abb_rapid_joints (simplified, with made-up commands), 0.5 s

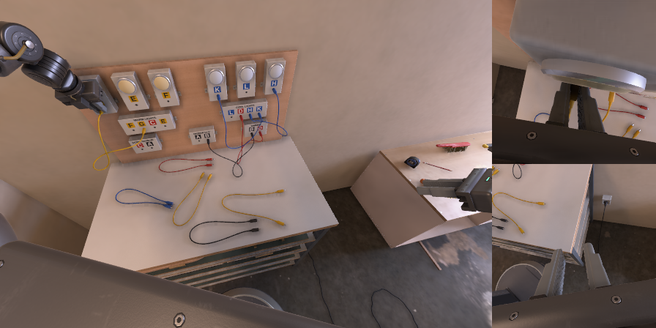R joints 76 83 -72 119 -55 8 81, 484 -392 333, 44 48 -76, 74 -67 1, 25. L joints 103 67 -97 66 -72 -8 112, 592 671 351, 42 19 -89, 42 -91 1, 11. Torso joints 874. Base. Head 12 50. Camera 122 14 745, 63 14 -76, 21 -98 0
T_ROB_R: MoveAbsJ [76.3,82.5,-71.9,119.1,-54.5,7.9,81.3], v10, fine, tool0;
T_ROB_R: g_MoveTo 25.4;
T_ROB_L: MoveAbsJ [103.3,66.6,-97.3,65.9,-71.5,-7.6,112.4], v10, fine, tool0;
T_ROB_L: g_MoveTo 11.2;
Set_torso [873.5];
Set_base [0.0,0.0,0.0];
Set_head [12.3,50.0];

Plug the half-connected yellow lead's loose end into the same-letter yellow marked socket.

T_ROB_R: MoveAbsJ [76.4,82.2,-71.9,119.0,-54.7,7.7,81.4], v10, fine, tool0;
T_ROB_L: MoveAbsJ [102.8,65.8,-97.3,63.9,-71.4,-7.1,111.4], v20, fine, tool0;
T_ROB_L: g_MoveTo 0.3;
Set_base [-0.1,0.0,0.0];
